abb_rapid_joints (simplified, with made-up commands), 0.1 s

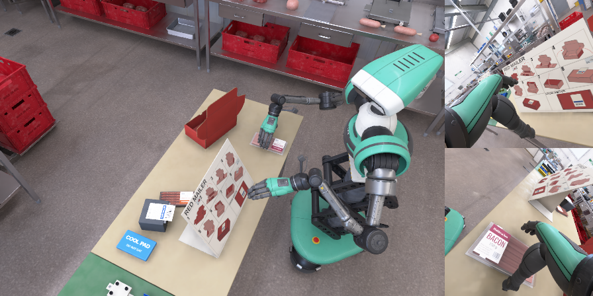R joints 28 33 -23 107 66 -84 -42, 454 -125 841, -1 0 -100, 25 97 0, 96, tips 15 -22 118, 21 115 119, 4 116 120, -13 116 116, -28 113 96. L joints 1 50 21 138 31 -77 34, 472 353 1033, 40 7 -91, -90 -18 -40, 96, tips 15 16 121, 21 -108 123, 4 -110 124, -12 -111 119, -28 -108 100. Torso joints 247. Base. Camera 535 1046 2119, 10 -64 -77, -99 -16 1
T_ROB_R: MoveAbsJ [28.3,33.1,-23.2,106.6,66.3,-83.7,-41.6], v10, fine, tool0;
T_ROB_R: g_MoveTo 96.0;
T_ROB_R: Set_thumb [14.8,-21.6,117.8];
T_ROB_R: Set_index [20.9,114.6,118.8];
T_ROB_R: Set_middle [4.0,115.8,120.3];
T_ROB_R: Set_ring [-12.7,116.2,116.4];
T_ROB_R: Set_little [-28.1,113.0,96.0];
T_ROB_L: MoveAbsJ [0.7,49.6,21.3,138.3,31.3,-76.6,34.1], v10, fine, tool0;
T_ROB_L: g_MoveTo 96.0;
T_ROB_L: Set_thumb [15.4,15.9,121.0];
T_ROB_L: Set_index [20.9,-108.2,123.2];
T_ROB_L: Set_middle [4.5,-110.2,123.6];
T_ROB_L: Set_ring [-12.3,-110.8,119.2];
T_ROB_L: Set_little [-28.3,-108.2,99.7];
Set_torso [247.2];
Set_base [0.0,0.0,0.0];

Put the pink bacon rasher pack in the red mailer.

T_ROB_R: MoveAbsJ [26.3,32.9,-24.1,104.6,65.2,-80.7,-44.4], v200, fine, tool0;
T_ROB_R: Set_thumb [15.7,-21.5,117.9];
T_ROB_R: Set_index [21.0,115.2,119.2];
T_ROB_R: Set_middle [4.0,116.0,119.6];
T_ROB_R: Set_ring [-12.7,116.1,116.4];
T_ROB_R: Set_little [-28.1,113.2,96.2];
T_ROB_L: Set_thumb [15.5,15.9,121.0];
T_ROB_L: Set_index [21.0,-109.8,122.5];
T_ROB_L: Set_middle [4.5,-110.4,123.5];
T_ROB_L: Set_little [-28.2,-108.3,100.0];
Set_base [0.1,0.1,0.0];
